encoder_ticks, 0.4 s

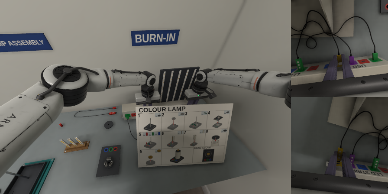R joints 96 32 -120 61 108 -69 14, 587 -294 64, 0 0 -100, -18 98 0, 16. L joints 94 -5 -120 50 116 -71 60, 546 -11 66, -3 0 -100, -17 98 0, 15. Torso joints 384. Base. Head 0 41. Camera 155 0 561, 75 0 -66, 0 -100 0
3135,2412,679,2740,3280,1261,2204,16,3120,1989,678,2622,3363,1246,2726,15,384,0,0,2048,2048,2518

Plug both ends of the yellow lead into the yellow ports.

3121,2410,681,2733,3275,1272,2205,0,3108,1988,675,2619,3353,1257,2727,0,384,0,0,2048,2049,2518
